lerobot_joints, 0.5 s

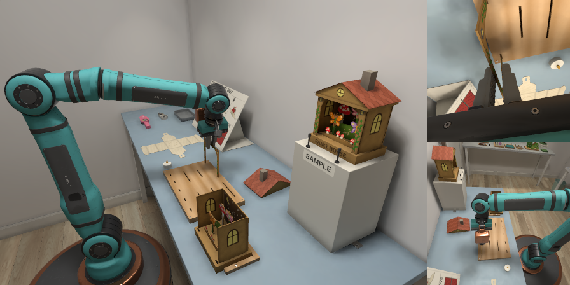R joints 17 -10 114 19 81 -104, 531 -69 119, 4 32 -95, -99 12 0, 12. Camera 65 -889 587, 46 78 -44, 85 -52 -3
{"j1.pos": 16.9, "j2.pos": -10.5, "j3.pos": 113.6, "j4.pos": 18.5, "j5.pos": 80.7, "j6.pos": -103.8, "grip.pos": 10}

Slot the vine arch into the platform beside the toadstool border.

{"j1.pos": 17.2, "j2.pos": -10.8, "j3.pos": 111.5, "j4.pos": 18.4, "j5.pos": 83.2, "j6.pos": -103.3, "grip.pos": 0}
